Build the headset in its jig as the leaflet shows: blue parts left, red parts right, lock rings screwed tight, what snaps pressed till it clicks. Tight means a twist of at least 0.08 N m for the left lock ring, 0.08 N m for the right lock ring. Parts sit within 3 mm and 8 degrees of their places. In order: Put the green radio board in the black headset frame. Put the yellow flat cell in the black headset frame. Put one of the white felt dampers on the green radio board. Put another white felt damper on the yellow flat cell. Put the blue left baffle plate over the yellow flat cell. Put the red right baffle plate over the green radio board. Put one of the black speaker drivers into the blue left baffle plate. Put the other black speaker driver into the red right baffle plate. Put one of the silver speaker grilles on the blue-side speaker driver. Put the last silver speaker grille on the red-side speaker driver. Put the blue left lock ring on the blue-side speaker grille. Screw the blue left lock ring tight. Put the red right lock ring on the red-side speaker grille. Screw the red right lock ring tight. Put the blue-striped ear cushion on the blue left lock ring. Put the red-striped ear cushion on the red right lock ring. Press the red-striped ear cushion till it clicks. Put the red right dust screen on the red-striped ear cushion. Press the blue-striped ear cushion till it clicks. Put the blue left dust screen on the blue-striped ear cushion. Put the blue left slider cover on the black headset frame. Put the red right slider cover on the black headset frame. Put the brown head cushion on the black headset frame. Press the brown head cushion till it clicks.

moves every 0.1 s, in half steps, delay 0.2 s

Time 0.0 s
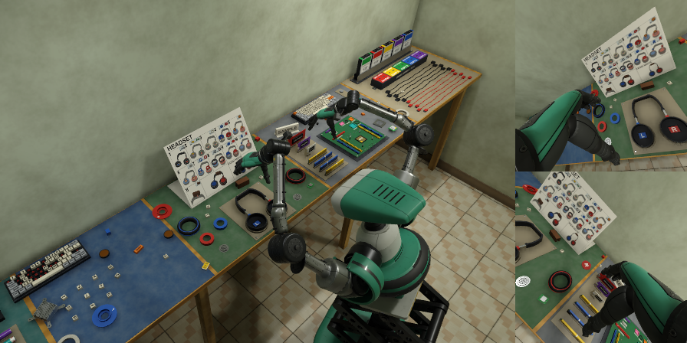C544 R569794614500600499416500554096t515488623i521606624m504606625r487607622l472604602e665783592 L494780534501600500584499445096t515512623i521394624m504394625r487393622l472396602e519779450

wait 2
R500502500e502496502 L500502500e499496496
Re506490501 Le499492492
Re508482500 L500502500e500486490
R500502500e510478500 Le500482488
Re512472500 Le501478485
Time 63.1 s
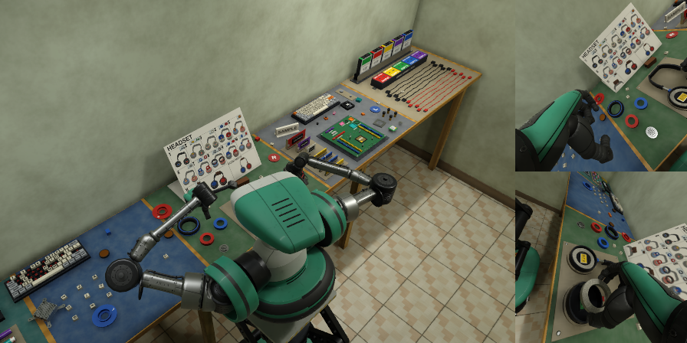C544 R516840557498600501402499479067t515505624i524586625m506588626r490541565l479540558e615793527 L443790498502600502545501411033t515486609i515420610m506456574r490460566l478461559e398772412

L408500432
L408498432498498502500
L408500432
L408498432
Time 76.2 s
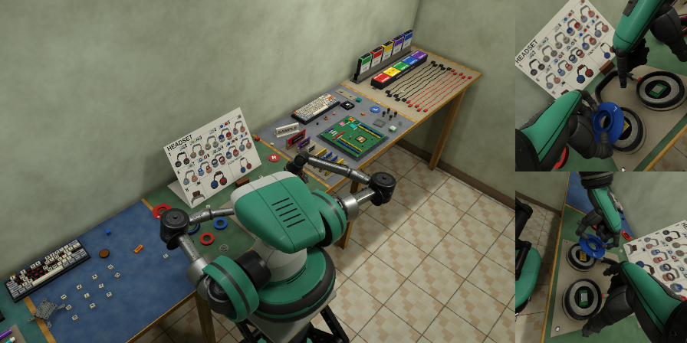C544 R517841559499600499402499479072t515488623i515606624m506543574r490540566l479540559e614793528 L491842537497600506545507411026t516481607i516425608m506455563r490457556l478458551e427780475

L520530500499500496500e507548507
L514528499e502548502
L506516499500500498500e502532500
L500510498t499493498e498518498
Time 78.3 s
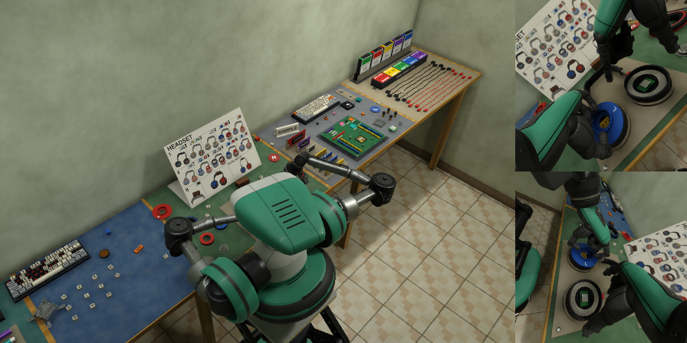C544 R517840559499600499402499479072t515488623i515606624m506543574r490540566l479540559e614793528 L495851537501600506546505411026t515481606i516424606m506455563r490457556l478458551e429792476

Rt500511501i499484500 L500518500t500501500i500501500e502520498
Rt500511501i500485497 L500510500t499501500i500499500e499524496
Rt500511500i500488490 L500504500t500502501i500498502e499522496
Rt500509496i500495493 L500500500
Rt500511489i500496492 L500498498t500502500
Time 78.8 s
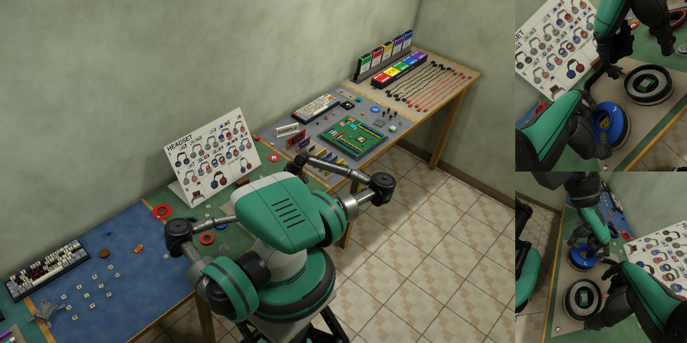C544 R517841559499600499402499479052t515499624i515588623m506543574r490540566l479540559e614793528 L495851537501600505546504411026t514481606i516423606m506455563r490457556l478458551e429795475

Rt500511485i500496492 L500496498t500501500
Rt500507496i500496497m500500499 L498490498i500501499
Rt500498501i500499497m499500500 L494476499t500501500m500500501r500500501
Rt500500497i500500499m499500500 L483466495500498500500m500501505r500502503l500500503
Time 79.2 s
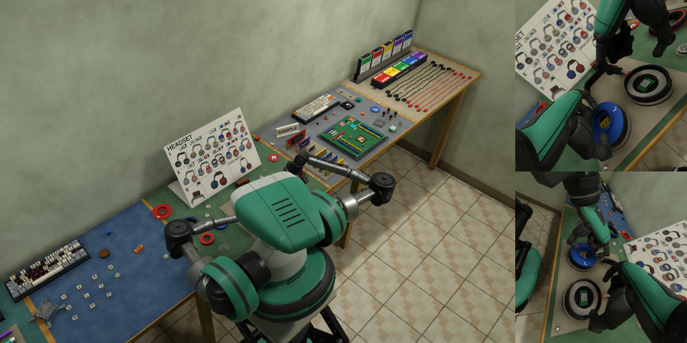C544 R517840560499600499402499479034t516513613i515580611m506543574r490540566l479540559e614793528 L495850536500600505546504411029t515483606i516422608m506455563r490457556l478458551e428795475

Rt500503496i500497499m500500499 L457468490500494500500t501501500i500499500m500502507r500502506l501502505
R498500498t499501496i500500499m501500500 L430478483498490500500m500502508r500501504l501502506
R484496499500502500500t499501500i500498499 L406490477498486500500i500499501m500500506l500501503e439488448
R465490498500506500500t500504500i501496498m500500498r500501498l500500499 L393498473498484500500m500499504r500500502l500500502e435490437
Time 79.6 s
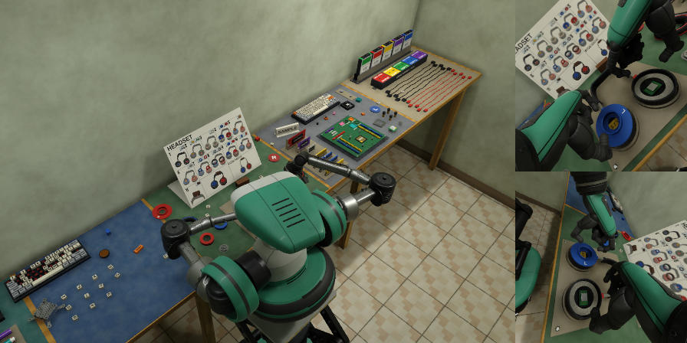C544 R517841560499600499402499479032t516514611i515579610m506543574r490540566l479540559e614793528 L489844535500600505548505412029t515483607i516422607m506457568r490459560l478459555e422792471

R436484496500512500500t501500498i500501500m500500501r499500500l500499501 L387502475498484500500t500501500l500500502e438494428
R411480490502518500500t501499498r500500501 L387500475498484500500r500500502e443494423
R396484479502524500500 L387500473498482500500m500500501r500500502e449494422
R392490466500526500500 L389502472498482500500r500500502l500501501e455494421
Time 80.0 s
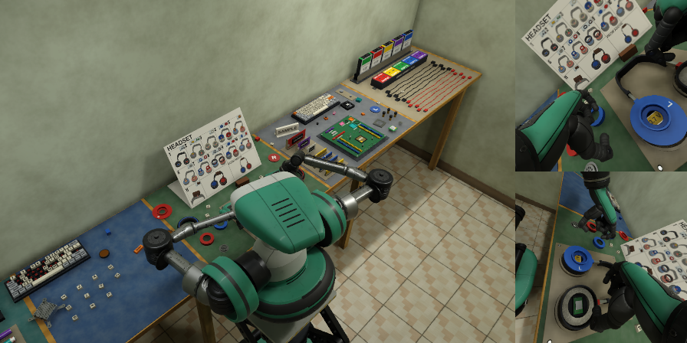C544 R508838559499600499401499485030t515516610i516577609m506543574r490540565l478539559e608789537 L467844530500600504557504418030t516484607i516421608m506456573r490459563l478460558e409791456

R392496455500528500500 L389500474498484500500r500500502e460494420
R391498451502528502500 L389500474498484500500l501501501e467492421
R391498451502528502500 L387500473498482500500e471494420
R391498449500528502500 L387500473500482500500e480496426
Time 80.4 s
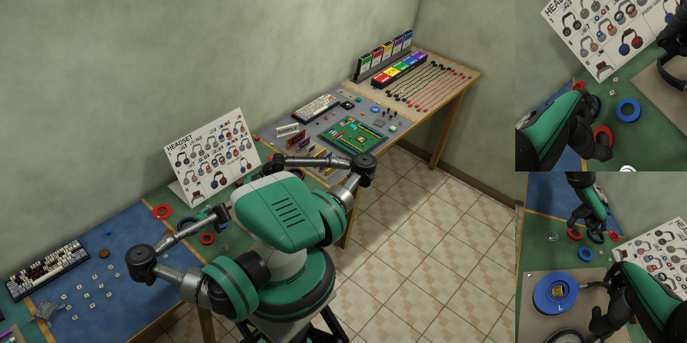C544 R486837552500600499400500504032t516514609i515580610m506543575r490540566l478539560e592780551 L444844524499600503567503425030t516484607i516421608m506456574r490459565l478461559e401789440

R391498451500530502500 L387500475500484500500e484496428
R391498451502530502500 L389500474498484500500e487496433
R391498449502530502500 L389500472498484500500e493496440
R391500451500528502500 L389500472498482500500e496498448
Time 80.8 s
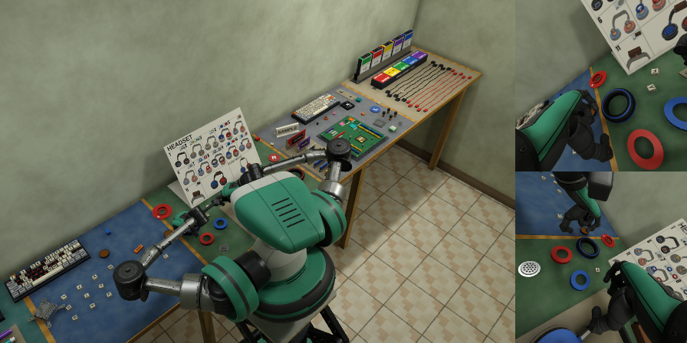C544 R464837541500600499403500523032t516514609i515580610m506543575r490540566l478539560e565772560 L420844519500600502575502434030t516484607i516421608m506456574r490459566l479461560e397789425

R393500461500526502500 L387500475500482500500e499498451
R396504475500524502500e378506480 L389502474500484500500e498498460
R399510503502518502500e399516481 L389500472498484500500e500496465
R402518533500514500500e417522479 L389500472498484500500e501498471
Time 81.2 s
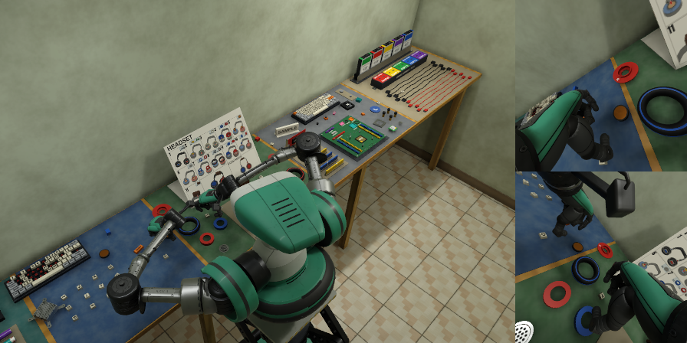C544 R441837532500600499409501541033t516514609i515580610m506543575r490540566l478539560e537769559 L397844513500600501583501444030t516484607i516421608m506456574r490459566l479461560e397788414

R405520557500510502500e429522479 L387498475500482502500e502498479
R407524567500508502500e434528476 L389500474500482500500e500500490
R409528570e434532472 L391502474498484500500e499500496
R409526570502506500500e430536464 L389502474498484500500
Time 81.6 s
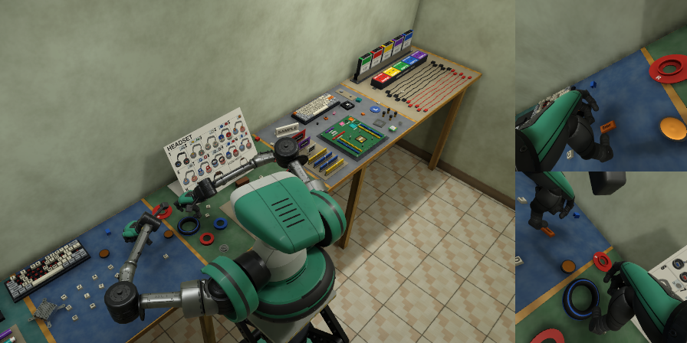C544 R421841539500600499413501550033t516514609i515580610m506543575r490540566l478539560e521774554 L374844507500600500589500454030t516484607i516421608m506456574r490459566l479461560e397788410

R411526570502506502500e427540457 L394510475500484500500
R417524565500506502500e427542449 L404518477500486500500
R438518550 L430520483500490502500
R460510536502502502500 L455518490500492502500
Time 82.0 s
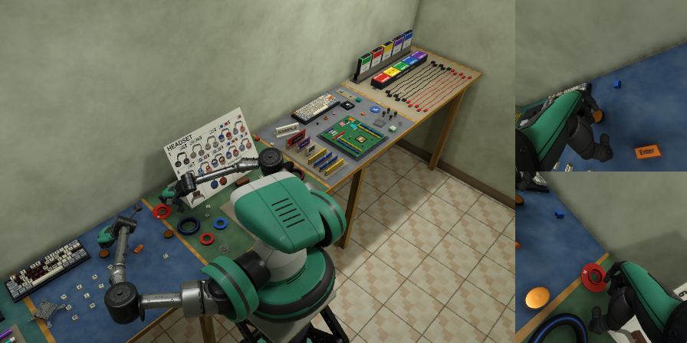C544 R402846552501600499415501553033t516514609i515580610m506543575r490540566l478539560e505782545 L352846502501600499593499464030t516484607i516421608m506456574r490459566l479461560e397788411

R482504522502502502500 L481510495
L496502499
hold
hold
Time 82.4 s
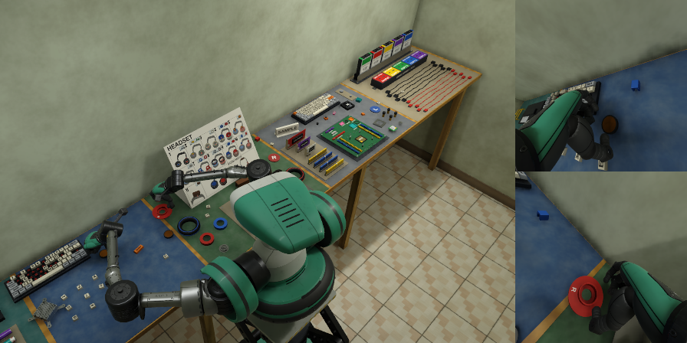C544 R394849558500600499416501555033t516514609i515580610m506543575r490540566l478539560e500786540 L343849500501600499595499469030t516484607i516421608m506456574r490459566l479461560e397789413

hold
hold
R497508494 L500510500t501499500i500501500
R493518487 L500520500
R493530485 L500532500
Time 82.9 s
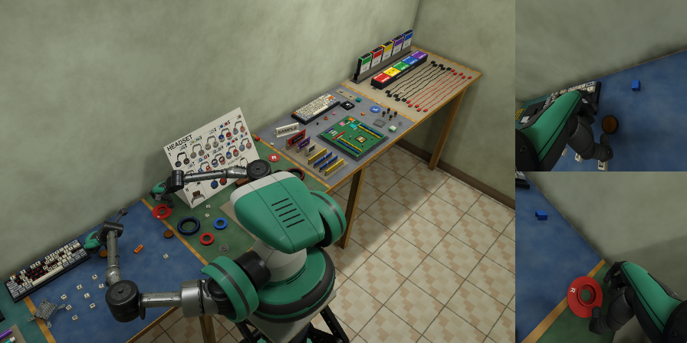C544 R394849559500600500416500555033t516514609i515580610m506543575r490540566l478539560e499786540 L343849500500600499595500469030t516484607i516421608m506456574r490459566l479461560e397790413

R494534489502500500500 L500536502502500500500
R497530493 L500530502
R499522496 L500520500
R500512500
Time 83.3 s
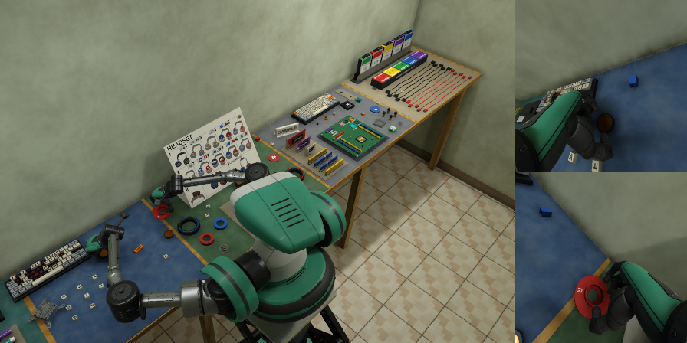C544 R393855556500600500416500554033t516514609i515580610m506543575r490540566l478539560e498790537 L343856500500600500595500469029t517483607i516422608m506456574r490459566l479461560e397792413

R500504500
hold
L500500500
hold
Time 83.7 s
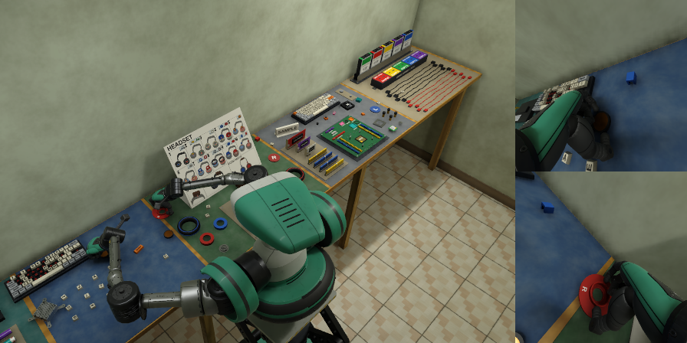C544 R393857556500600500416500555032t516514609i515580610m506543575r490540566l478539560e497790537 L343858500500600500595500469029t517483607i516422608m506456574r490459566l479461560e397793414

hold
Rt501505498i501495498 L500502500t500494500i500505500
R502502500
R502500500498500500500 L500502500i500505500
Rt499499500i499501500 Lt500499500
Rt499502500i500498499m500500498r500500498l501501498 L502500500t500501499i500502499m500500499l500500499
Rt500505500i501495499m500500497r500500497 Lt500498498i501505498m500500497r500500498l500500498
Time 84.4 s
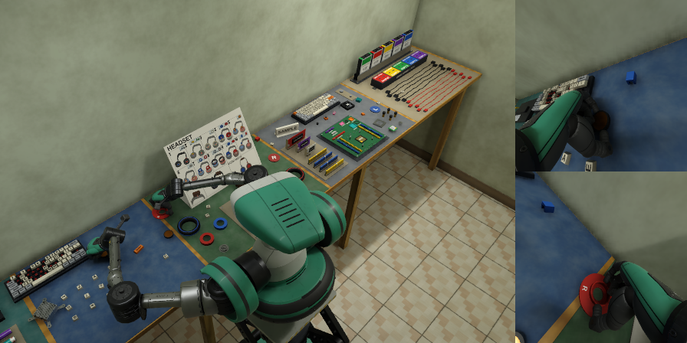C544 R393857556500600500416500555028t516517607i516577608m506543575r490540566l478539560e498791537 L343858500500600500595500469022t516479607i516427608m506456574r490459566l479461560e397793414

Rt501506500i501494499m500500497l501501497 Lt500495498i501507498r500500497l501500497
Rt501509498i501492498m500500497r500500497 Li501505499m500500497
Rt501508497m500500497r500500497l500500498 Lt501493499i501507499m500500497r500500497l501500497
R500498500m500500497r500500497l500500498 Lm500500497r500500497
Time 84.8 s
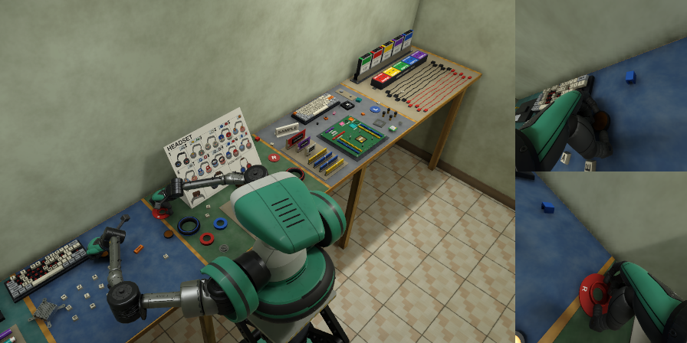C544 R393857556500600499416500555027t516518608i516576608m507543572r490540564l479540557e498790537 L343858500500600500595500469021t516479606i517429607m506456572r490459563l479461557e397793414

R500490500t500504499i500496499m500500497r500500497l500500498 Lt501492499i501507498m500500497l500500498
R502480500t500504499m500500497r500501498l500500498 Lm500500497r500500497l500500498
R504460497m500501498l500501498 L500494500
R507444497t501505499i501495499l500501499e510464512 L500486500m500500497r500499497l500499498
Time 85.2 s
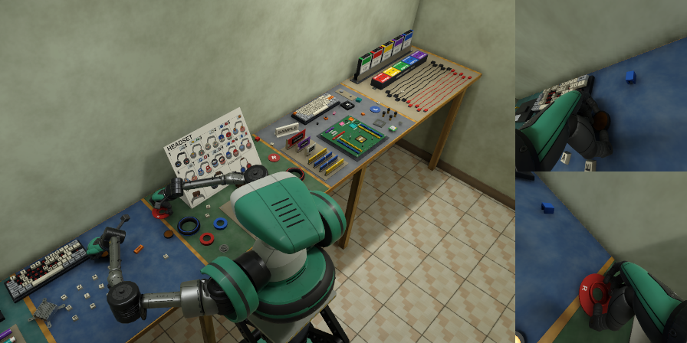C544 R393856556500600499416500555026t516519607i516575608m507544568r490540560l479540555e498790538 L343858500500600500595500469021t517479606i517429608m506456568r490460560l479461555e397793414

R524440485500498500500t501506499i501494498m500501499r499501499 L500462500
R546450475 L502440498
R574472462500496500500t500507498i501492497m500500498r500501498l500501499 L502436498m500499498r499499499l500499499
R593488456500494500500e578462556 L502448500
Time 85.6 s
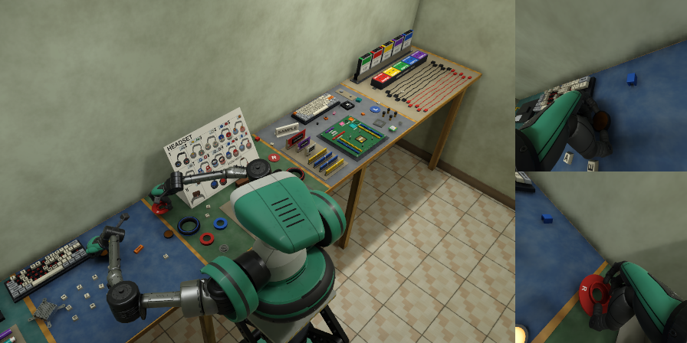C544 R396845554500600500416500554026t517519607i516575608m507545566r490541559l479541553e504781543 L343853500500600500595500469021t517478607i517429608m506456565r490459557l479460552e397790413

R603498454500492498500 L500470502
R606500458500492498500m500500498r500501498l500500498 Lr500499499l500499499
R607500476498490498500
R609500496498488498500e600488536
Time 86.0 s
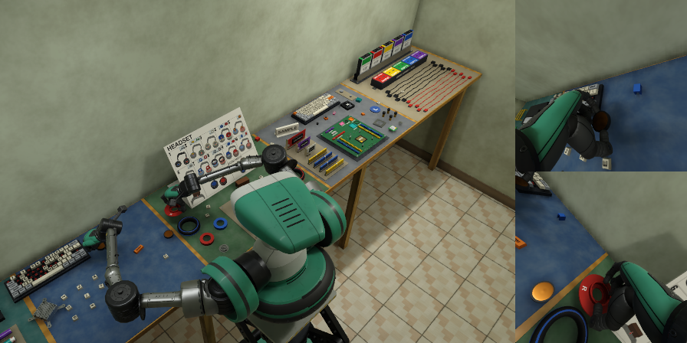C544 R415843545499600500414499550026t516519607i516575608m507544564r490542557l478542552e521775554 L343845500500600500595500469021t517478607i517429608m506455563r490458557l478459552e397789412

R612500513498484498500e611488530 L502498500
R614502521500484498500
R613502527500484498500
R613502527500482498500
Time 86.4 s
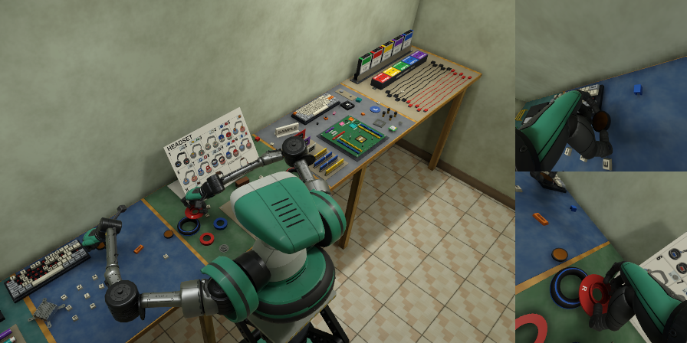C544 R437842545499600500409499542026t516519607i516575608m507545563r490543556l478542551e543773560 L343845500500600500595500469021t517478607i517429608m506455563r490457556l478458551e397789412

R613500527498482498500
R615500527498484498500e627514480
R615502527500484498500e624516468
R613500527500482498500
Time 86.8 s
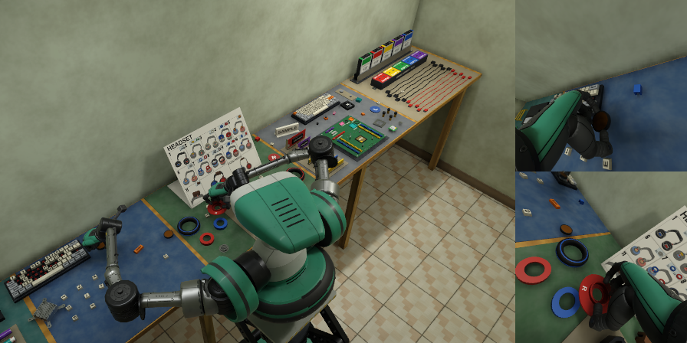C544 R461842550499600500405499532026t516519607i516575608m507545563r490543556l478542551e570776559 L343845500500600500595500469021t517478607i517429608m506455563r490457556l478458551e397789412

R613502527500482498500
R615504527500484498500
R615502525500484498500
R614502523498484498500
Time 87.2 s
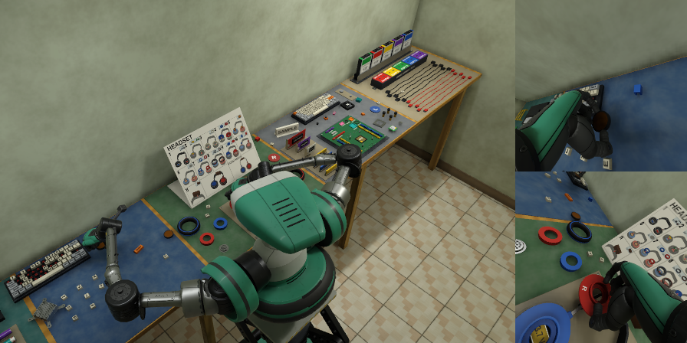C544 R484842556499600500402499520026t516519607i516575608m507545563r490543556l478542551e595783548 L343845500500600500595500469021t517478607i517429608m506455563r490457556l478458551e397788412

R611502518498484498500e579548414
R604502513500486498500
R579502507500488498500
R554502504500492498500
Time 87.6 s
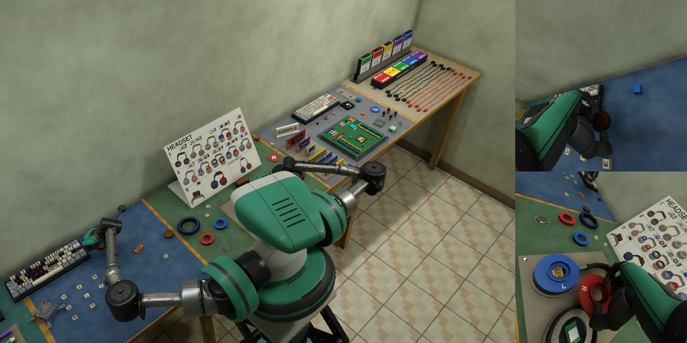C544 R506842560499600500401499510026t516519607i516575608m507545563r490543556l478542551e612792531 L343845500500600500595500469021t517478607i517429608m506455563r490457556l478458551e397789412

R527502503
hold
hold
hold
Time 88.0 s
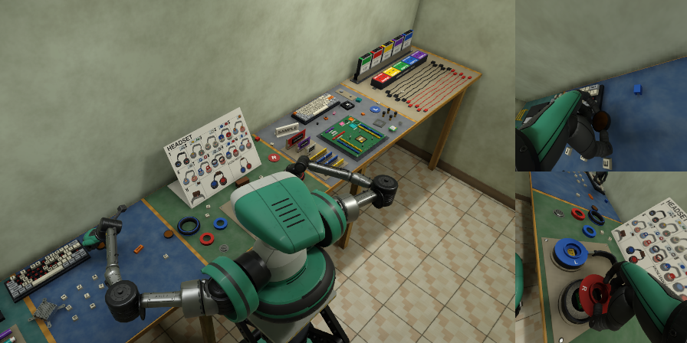C544 R516843561500600500400500506026t516519607i516575608m507545563r490543556l478542551e615794525 L343844500500600500595500469021t517478607i517429608m506455563r490457556l478458551e397789412

R505506495499500504500
R510514488500500508500
R513524481500500512500
R513528481500498512500
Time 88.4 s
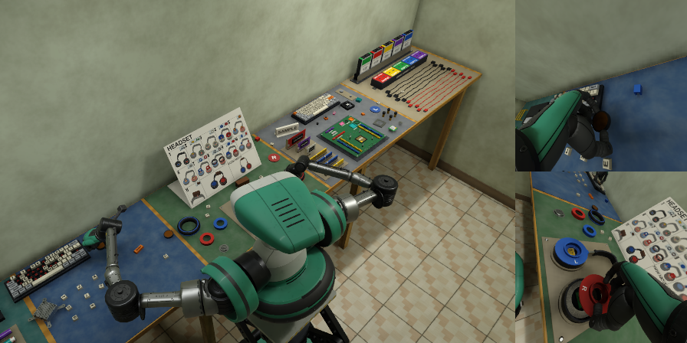C544 R516844560498600499400498506026t516519607i516575608m507545563r490543556l478542551e617795523 L343845500500600500595500469021t517478607i517429608m506455563r490457556l478458551e397789412

R508524488e510512476
R503516495e502508491
R500508500
hold
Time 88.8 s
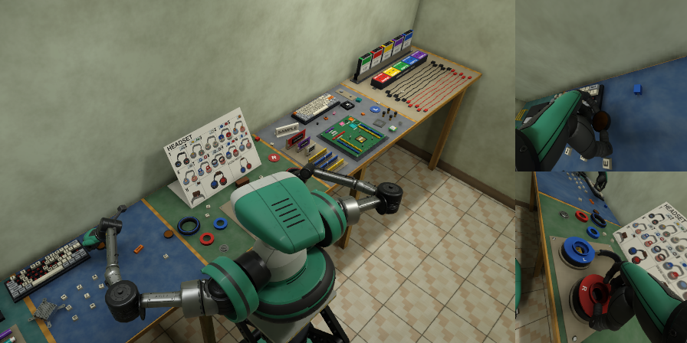C544 R518849557492600500400492505026t516519607i516575608m507545563r490543556l478542551e619797518 L343844500500600500595500469021t517478607i517429608m506455563r490457556l478458551e397789412

hold
R500502500
R500506500
R500512500
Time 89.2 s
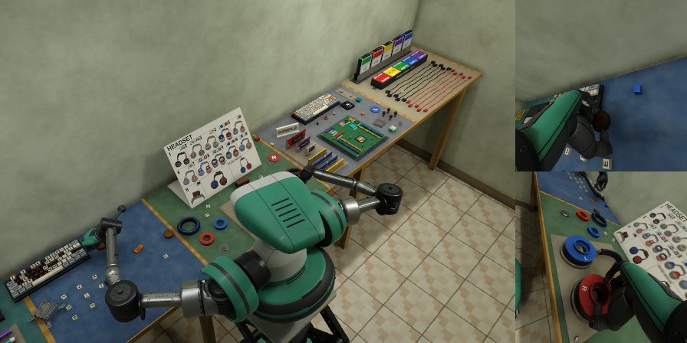C544 R518849557492600500400492505026t516519607i516575608m507545563r490543556l478542551e619797518 L343845500500600500595500469021t517478607i517429608m506455563r490457556l478458551e397789412

R500516500
R500522500
R500524500 Lt502492498
R500528500
